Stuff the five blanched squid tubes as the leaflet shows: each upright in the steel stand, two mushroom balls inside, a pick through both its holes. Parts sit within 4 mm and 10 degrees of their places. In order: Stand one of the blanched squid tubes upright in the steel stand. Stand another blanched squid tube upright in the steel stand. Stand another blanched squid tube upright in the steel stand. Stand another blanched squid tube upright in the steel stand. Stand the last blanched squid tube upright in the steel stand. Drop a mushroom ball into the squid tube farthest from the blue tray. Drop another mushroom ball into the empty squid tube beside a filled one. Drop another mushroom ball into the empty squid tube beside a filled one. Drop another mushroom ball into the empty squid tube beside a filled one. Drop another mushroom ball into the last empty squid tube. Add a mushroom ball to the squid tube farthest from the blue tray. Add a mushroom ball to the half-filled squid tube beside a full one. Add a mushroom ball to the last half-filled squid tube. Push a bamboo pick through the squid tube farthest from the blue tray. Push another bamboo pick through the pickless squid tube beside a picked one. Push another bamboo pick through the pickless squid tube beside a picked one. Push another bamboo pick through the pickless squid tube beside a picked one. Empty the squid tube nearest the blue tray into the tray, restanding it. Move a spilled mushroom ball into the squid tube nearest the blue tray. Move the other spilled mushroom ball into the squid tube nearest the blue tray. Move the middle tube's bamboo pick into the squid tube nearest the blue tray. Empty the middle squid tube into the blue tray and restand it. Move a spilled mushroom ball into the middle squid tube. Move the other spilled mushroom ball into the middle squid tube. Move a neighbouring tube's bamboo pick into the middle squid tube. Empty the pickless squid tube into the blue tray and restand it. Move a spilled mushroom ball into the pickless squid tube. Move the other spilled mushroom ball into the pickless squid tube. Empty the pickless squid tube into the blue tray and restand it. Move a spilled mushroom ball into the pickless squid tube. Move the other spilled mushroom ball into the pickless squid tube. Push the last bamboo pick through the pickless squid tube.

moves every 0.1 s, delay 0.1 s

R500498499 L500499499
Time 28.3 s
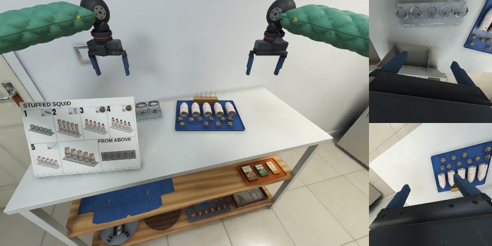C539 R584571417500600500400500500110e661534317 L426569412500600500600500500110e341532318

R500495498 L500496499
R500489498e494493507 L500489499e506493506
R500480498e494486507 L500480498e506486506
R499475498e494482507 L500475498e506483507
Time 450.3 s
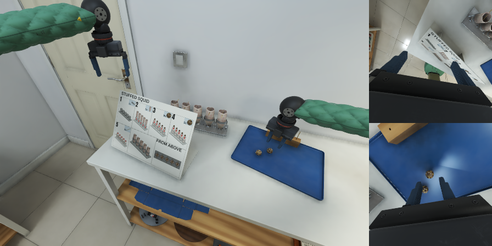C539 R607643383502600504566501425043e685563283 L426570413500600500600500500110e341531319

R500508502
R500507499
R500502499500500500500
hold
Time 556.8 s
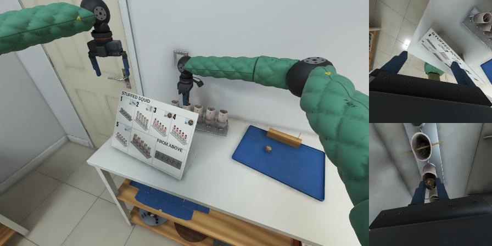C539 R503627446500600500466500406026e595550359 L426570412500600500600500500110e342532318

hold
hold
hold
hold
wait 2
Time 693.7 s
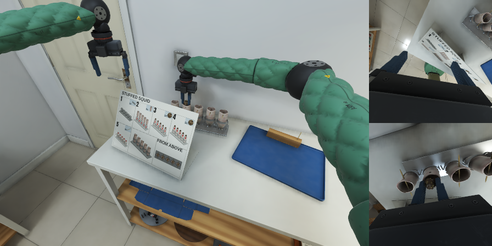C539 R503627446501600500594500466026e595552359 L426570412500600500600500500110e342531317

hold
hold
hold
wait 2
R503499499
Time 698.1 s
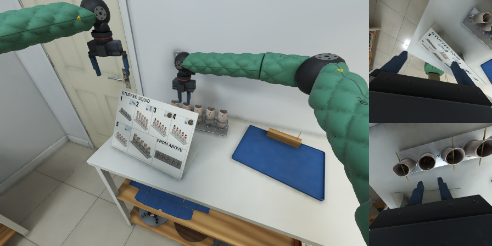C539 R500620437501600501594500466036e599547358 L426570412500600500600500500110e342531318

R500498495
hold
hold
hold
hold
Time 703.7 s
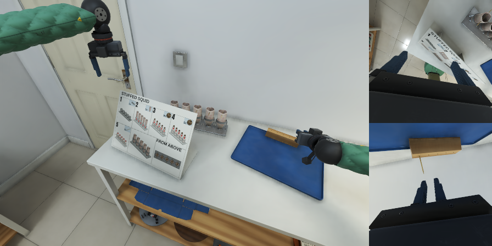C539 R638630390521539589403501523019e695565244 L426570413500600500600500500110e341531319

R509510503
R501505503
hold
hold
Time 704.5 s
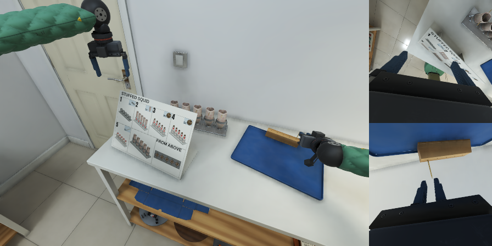C539 R644634391523539589403501525019e695565243 L426570413500600500600500500110e341532319

R497498500
hold
hold
hold
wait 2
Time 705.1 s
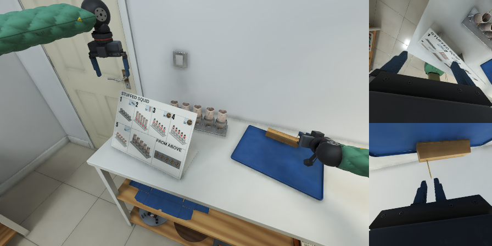C539 R643634391523540589403501525019e695565244 L426570413500600500600500500110e341531319

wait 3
R501504508500501498500
R502509516500501497500
R502510519
R503507516e496513518
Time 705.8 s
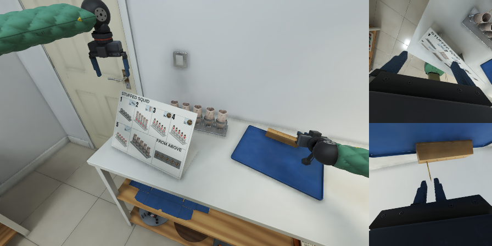C539 R644637395524539589403503525019e694569247 L426570413500600500600500500110e341532320

R502503510500500499500e497507515
R501499504
hold
hold
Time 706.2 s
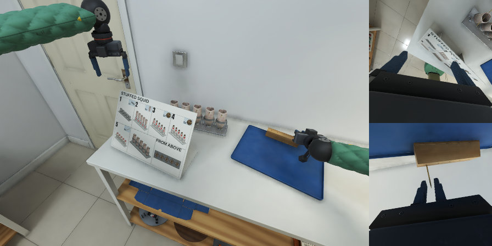C539 R645639400525539589403504526019e693570251 L426570413500600500600500500110e341531319

R499498499500500500481
R499499499
hold
hold
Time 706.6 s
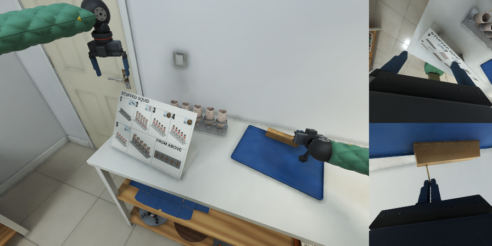C539 R645639400525539589403504526002e694570251 L426570413500600500600500500110e341531319

hold
hold
R499486499
R498472499
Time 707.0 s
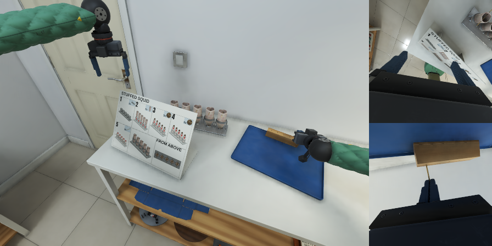C539 R645639400525539589403504526001e694570251 L426570413500600500600500500110e341531319

R495461499
R489460500
R473468503501497496500
R459480506502494493500
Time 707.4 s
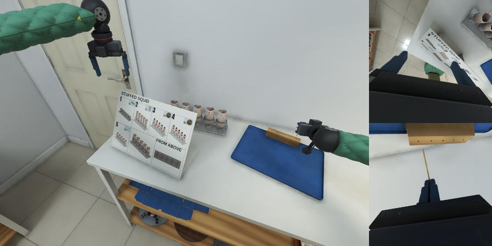C539 R642624400525539589403504525001e694567249 L426570413500600500600500500110e341531319

R455490506503491489500
R460494506504489487500
R463495504504487486500
R463495503503486485500
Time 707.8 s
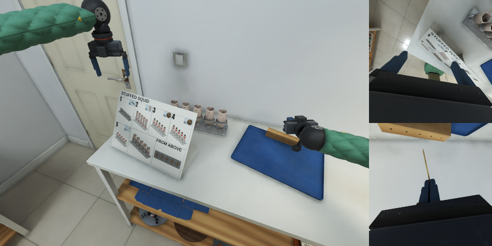C539 R625620403518532593403519512001e693572255 L426570413500600500600500500110e341531319

R464495503503487485500e494509520
R464496504504487485500
R464496504504487485500
R465497503503487485500
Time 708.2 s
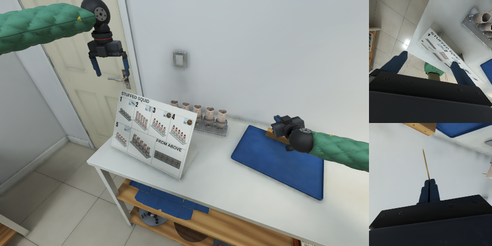C539 R610619405506525597409540495001e691575261 L426570413500600500600500500110e341531319

R464496503503487485500
R465496503503487486500
R464497503503487486500
R465497503503487486500e491507522
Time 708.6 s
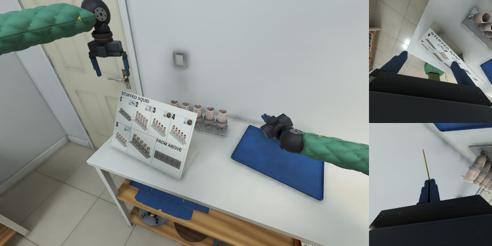C539 R595619407492521598422559481001e689578267 L426570413500600500600500500110e341531319

R464497503503487485500e492503523
R464497503503487485500
R464497503503487485500
R465497503503487486500
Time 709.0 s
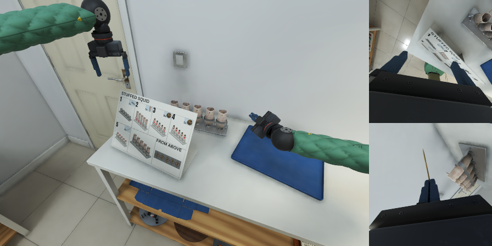C539 R580618409478520596441576471001e686579274 L426570413500600500600500500110e341531319

R465497502503487486500
R465497502504487486500
R465498502504487485500e488496528
R465499502503487485500e487492530
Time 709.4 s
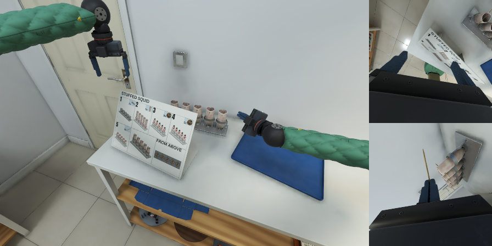C539 R566618410465521591465587466001e683580282 L426570413500600500600500500110e341531319

R466498502503487485500e487489530
R464498502503487485500
R465498502503487486500
R465498501503487485500
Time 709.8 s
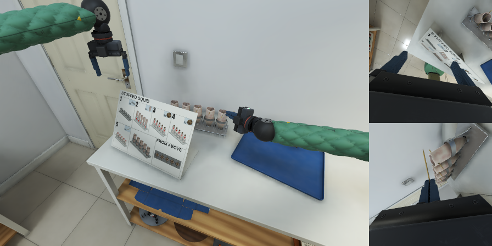C539 R553618411455525586487593466001e679575293 L426570413500600500600500500110e341531319

R466498501503487485500
R467498502502488485500
R466499502502488485500e476469538
R466500502503487485500e474465538
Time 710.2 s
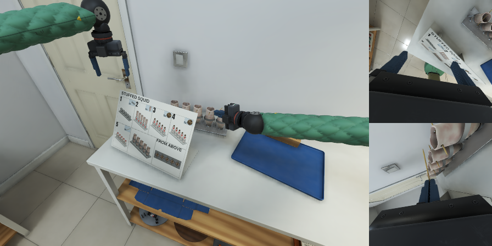C539 R537618413445533576517594471001e672566305 L426570412500600500600500500110e341531318

R465502502503487486500e469464540 Le505502506
R461503504503488486500e462464543
R454506506502491489500e456474546
R449512509501494492500e452490546 Le505505507
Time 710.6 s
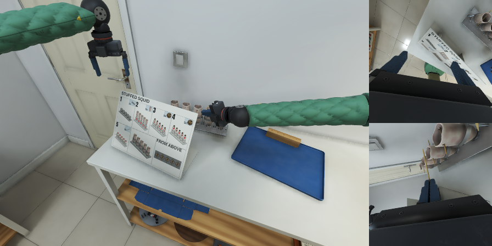C539 R523619414440541569538590480001e661552320 L426570412500600500600500500110e341531318

R447516511
R450519512500499499500
R458518511
R469515508
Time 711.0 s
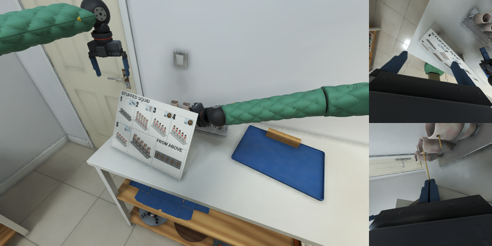C539 R500627420439545565546587483001e644552336 L426571412500600500600500500110e342532318

R481510505
R491505502
R497501501
R498500500
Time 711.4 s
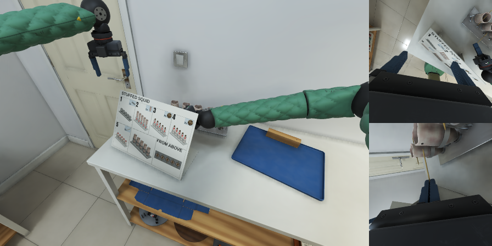C539 R493631422439545565545587483001e635558342 L426571412500600500600500500110e342532318

hold
hold
hold
hold
hold
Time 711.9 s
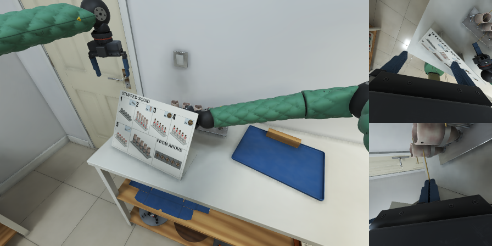C539 R492632422439545565545587483001e634559342 L426571412500600500600500500110e342532318

hold
hold
R503499498
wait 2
R501498499
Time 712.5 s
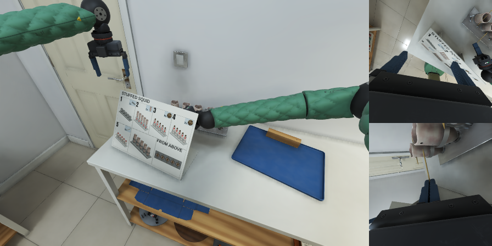C539 R492632422439544565545587483001e635559342 L426571412500600500600500500110e342532318

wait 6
R502499501
R503499503500499500500
R503498503
R502498502
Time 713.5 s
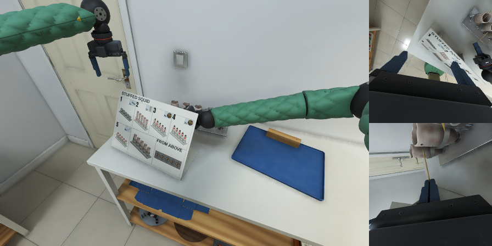C539 R493632423439545565545587483001e635558342 L426571412500600500600500500110e342532318

R502499502
R502499502
R502498502
R502498501
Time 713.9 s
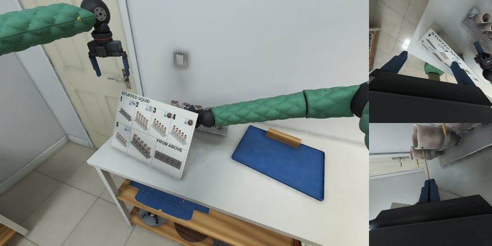C539 R493632424438545565545587483001e635558342 L426571412500600500600500500110e342532318

hold
hold
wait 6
R502498502
R503498505
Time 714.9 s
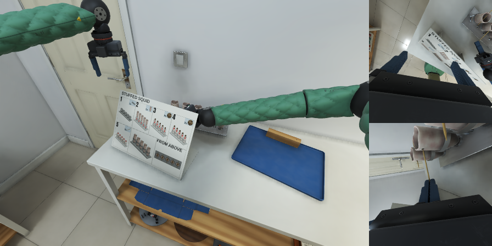C539 R494632425438545565546587483001e635558342 L426571412500600500600500500110e342532318

R504498507
R504498507499500500500
R504498508
R504498509
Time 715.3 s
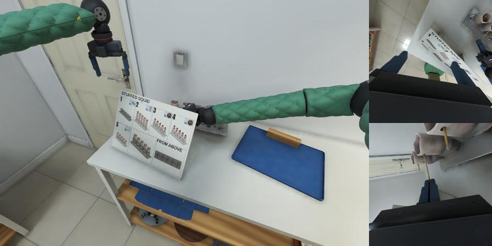C539 R495632428438545565546587483001e634557342 L426571412500600500600500500110e342532318

R505499509
R504499507
R504499507
R504499507
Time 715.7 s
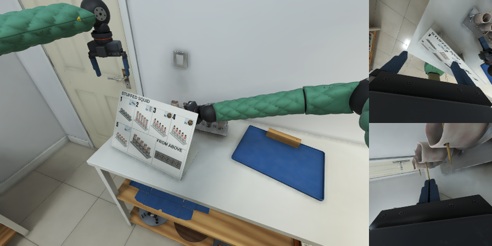C539 R496632432438545564546587482001e634556343 L426571412500600500600500500110e342532318

R504499507
R504498508
R505498509
R505498509
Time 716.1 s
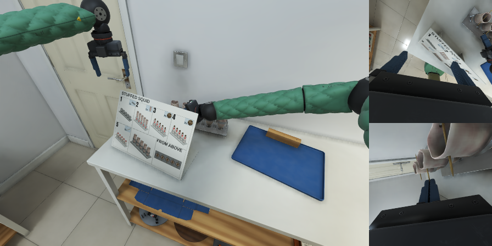C539 R497632435438545564546587482001e633555343 L426571412500600500600500500110e342532318

R504499507
R503499506
R503498503
R502498501500500500512
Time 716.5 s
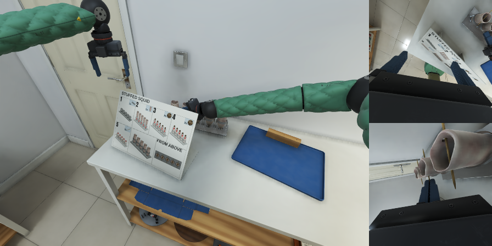C539 R499632439438545564546587482001e632555343 L426571412500600500600500500110e342532318

hold
hold
hold
hold
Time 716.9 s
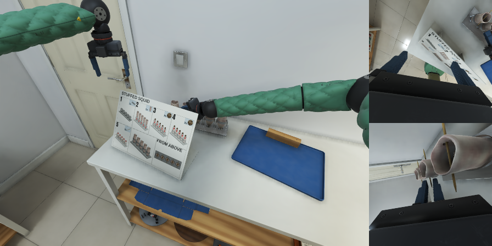C539 R499632440438545564546587482013e632555344 L426571412500600500600500500110e342532318

hold
hold
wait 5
R505496496
R508493492
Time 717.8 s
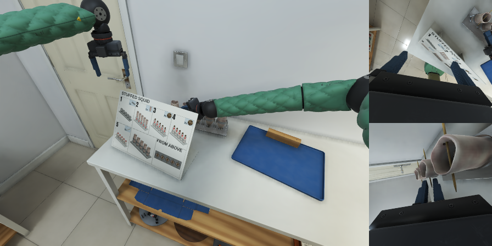C539 R499632440438545564546587482013e632555344 L426571412500600500600500500110e342532318

R511491489e506496496
R511488488501501500506e505492497 Le506503507
R507482490501504497500e497479501
R503474495502509492504
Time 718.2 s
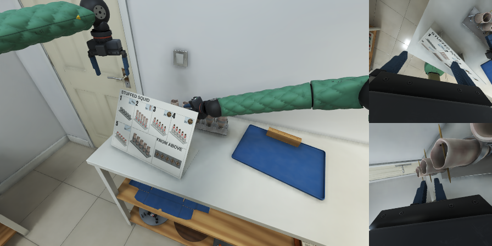C539 R502628436439545565546587482020e636551341 L426569412500600500600500500110e342532318

R499481499501512488500
R497484502499513486504
R497489503496512485500
R498488503495511484504e453454514
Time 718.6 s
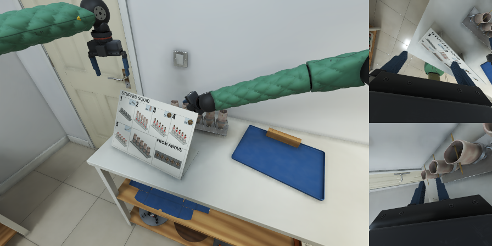C539 R503621436456552573555580476028e628534344 L426570412500600500600500500110e342532318

R499488502492509484500e459467511
R499489500489506484504e464479510
R498489499487504485500e466482509
R497488499486502486504e469489509
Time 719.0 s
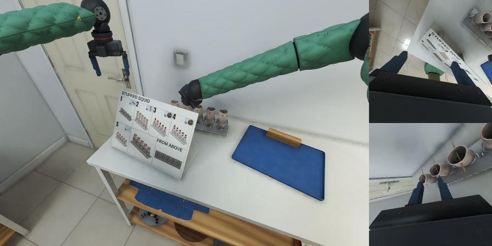C539 R502617437479567571567563460036e614518347 L426570412500600500600500500110e342532318

R495488498485500487500e470491508
R495489498484499488504
R496489498484497490500
R495488498483495492503
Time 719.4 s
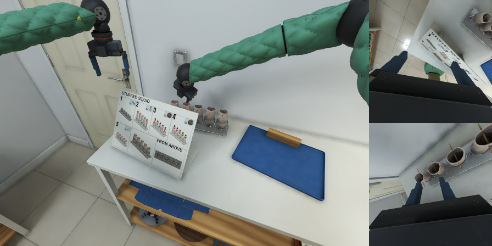C539 R499612437495585552578536448044e603511349 L426570412500600500600500500110e342532318

R496488497483493494500
R494487497483492495504
R495488497483491495500
R495487498483490496504
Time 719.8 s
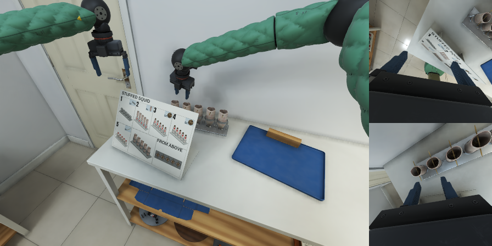C539 R497607436499596529586516451051e598511351 L427570412500600500600500500110e342532318

R494488497484490498500e479519512
R493486498484490499505e478519511
R494485498487491499500e478517510
R494485499491493500500e479514509
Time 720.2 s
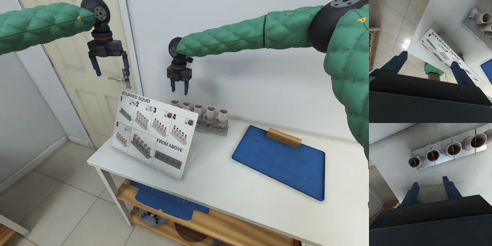C539 R495603435500600509592504460060e592515353 L427570412500600500600500500110e342532318

R496490499495496500500
R500495499
hold
hold
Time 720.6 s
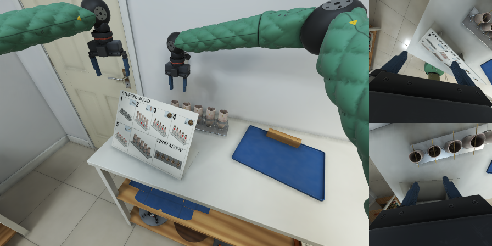C539 R493600435500600500594500466060e589517355 L427570412500600500600500500110e343532318

R501499499
hold
hold
hold
hold
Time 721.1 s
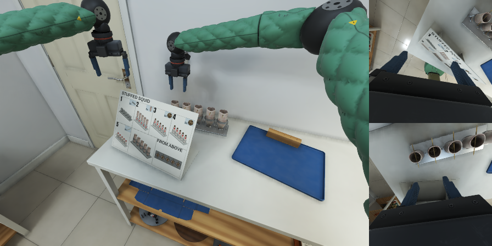C539 R493600436500600500594500466060e589517355 L427570412500600500600500500110e342532318

hold
hold
hold
hold
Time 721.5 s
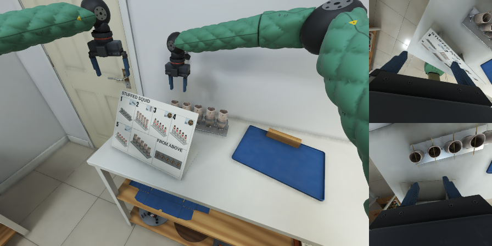C539 R493600436500600500594500466060e589517355 L427570412500600500600500500110e342532318

hold
hold
hold
hold
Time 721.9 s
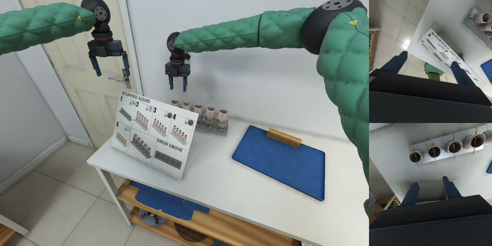C539 R493600436500600500594500466060e589517355 L427570412500600500600500500110e342532318

done
